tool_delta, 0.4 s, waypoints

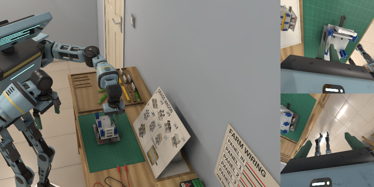R -371 890 999, 0 100 0, -42 0 -91, 110. L -96 1102 1231, 0 100 0, -95 0 -30, 16. Base. Camera 1220, 3 59 81, 100 -5 0

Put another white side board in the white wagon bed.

R500500500 L443469462500500500500
